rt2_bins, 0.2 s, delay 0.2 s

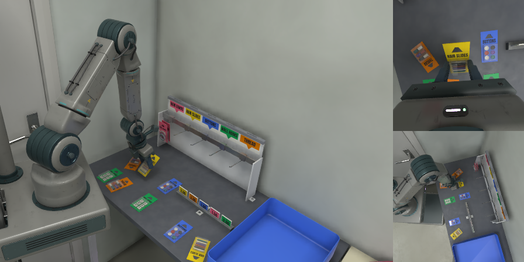R 425 209 84, 32 11 -94, 27 -96 -2, 44. Base. Camera -15 -847 906, 47 73 -50, 86 -50 8

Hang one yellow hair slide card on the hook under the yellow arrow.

0 153 133 145 144 71 128 158 128 128 128
